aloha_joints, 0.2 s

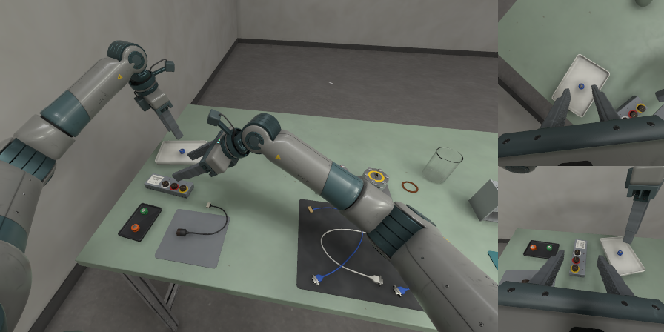R joints 61 -3 -65 89 -113 59 -12, 548 326 940, 2 81 -59, 100 -1 1, 75. L joints 62 51 -41 84 -109 98 -12, 698 447 930, 22 -14 -97, -55 -84 0, 49. Torso joints 662. Camera 135 26 1392, 70 20 -69, 28 -96 0
[1.074, 0.898, -0.710, 1.460, -1.894, 1.709, -0.211, 0.38, 1.061, -0.044, -1.132, 1.559, -1.966, 1.034, -0.206, 0.59, 0.662]

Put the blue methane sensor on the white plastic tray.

[1.111, 0.902, -0.706, 1.460, -1.878, 1.748, -0.207, 0.38, 1.062, -0.044, -1.132, 1.559, -1.966, 1.034, -0.206, 0.59, 0.662]
